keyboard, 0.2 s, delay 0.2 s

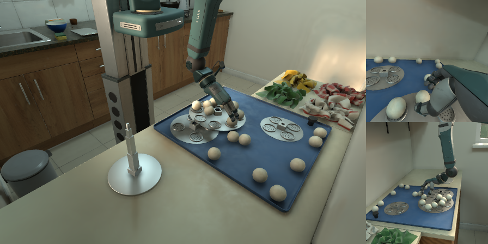R 201 431 662, 54 84 1, 18 -10 -98, 48, tips 15 15 124, 21 78 125, 4 79 125. Base. Camera 494, 2 59 81, 100 -3 0

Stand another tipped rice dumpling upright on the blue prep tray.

> r1 w24 i5 q3 j5
